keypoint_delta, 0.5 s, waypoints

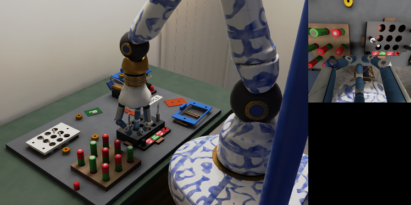R -45 532 801, 0 100 0, 92 0 39, 15, tips 0 -18 146, 13 7 146, -13 7 146. Base. Camera 630, 1 48 88, 100 -2 0

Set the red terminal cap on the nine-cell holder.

R375491359491500489513499513t500495500i507504501m493505501 B500500500
